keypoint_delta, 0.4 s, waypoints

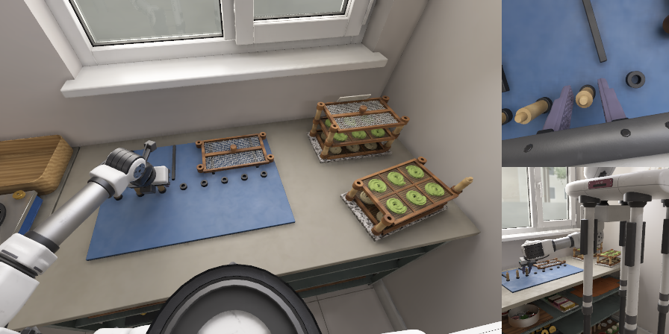R -298 598 423, -4 91 41, 99 0 11, 34. Base. Head -10 50. Camera 1402, 0 77 64, 100 0 0

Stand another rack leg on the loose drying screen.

R500500500522500502478500497 B500500500
